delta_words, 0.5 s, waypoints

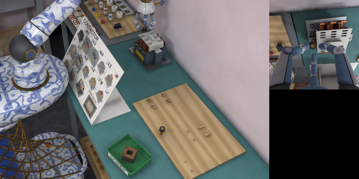R 95 999 1392, 1 100 -1, -10 -1 -99, 32, tips 0 -24 147, 21 12 147, -21 12 147. Base. Camera 2006, 3 73 68, 100 -4 0

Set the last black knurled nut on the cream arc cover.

R right 23 down 9 near 193 ccw 32 close 1t500501500i500500499m500499500 B500500500
